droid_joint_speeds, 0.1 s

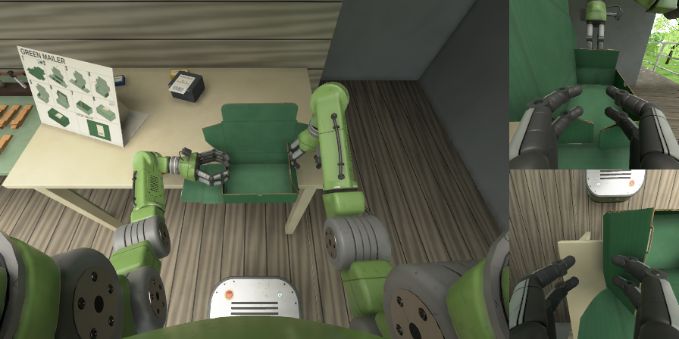R joints -3 -15 81 45 58 -145 -29, 500 -171 936, 0 0 -100, 0 100 0, 52, tips 18 -35 146, 18 33 146, -18 36 146, -18 -33 146. L joints 20 5 35 37 128 -135 35, 497 96 895, 1 -99 -14, -100 -1 1, 34, tips 18 25 146, 18 -25 146, -18 -25 147, -18 25 146. Torso joints 720. Base. Head 0 59. Camera 98 0 1553, 51 0 -86, 0 -100 0

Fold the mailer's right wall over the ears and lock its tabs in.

[-0.28, 0.10, -0.32, 0.05, -0.26, 0.34, 0.02, 0.51, 0.000, 0.000, 0.000, 0.000, 0.000, 0.000, 0.000, 0.000, 0.000, 0.000, 0.000, 0.000, 0.00, 0.01, -0.01, -0.01, 0.00, 0.00, -0.01, 0.73, 0.000, 0.000, 0.000, 0.000, 0.000, 0.000, 0.000, 0.000, 0.000, 0.000, 0.000, 0.000, 0.000, 0.000, 0.000, 0.00, 0.00, 0.00]
